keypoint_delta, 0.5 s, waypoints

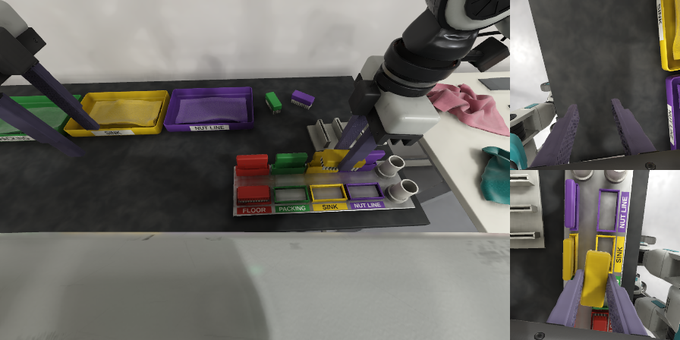R 184 304 209, -1 100 0, -4 0 -100, 33. L -311 244 210, 0 100 0, -1 0 100, 50. Base. Head 0 60. Camera 465, 0 87 50, 100 0 0

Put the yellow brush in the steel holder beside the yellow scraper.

R509555480497499490505499506 L500500500500500500500500500 B500500500
